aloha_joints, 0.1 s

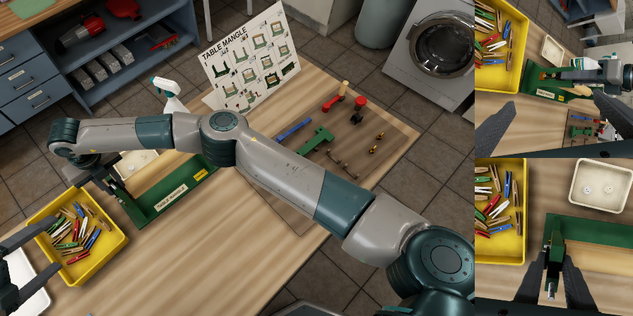R joints 83 25 -77 50 -101 93 53, 797 -280 198, 0 0 -100, -48 -88 0, 28. L joints 88 12 -90 48 135 -60 23, 798 -76 299, 1 -79 -62, 1 -62 79, 128. Torso joints 839. Base. Camera 313 -73 994, 20 -45 -87, -94 -34 -4
[1.529, 0.213, -1.575, 0.837, 2.360, -1.053, 0.397, 1.00, 1.442, 0.432, -1.348, 0.877, -1.767, 1.618, 0.929, 0.22, 0.839, 0.000, 0.000, 0.000]

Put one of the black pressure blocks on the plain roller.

[1.529, 0.213, -1.576, 0.838, 2.360, -1.053, 0.397, 1.00, 1.435, 0.433, -1.350, 0.881, -1.770, 1.610, 0.932, 0.00, 0.839, 0.000, 0.000, 0.000]
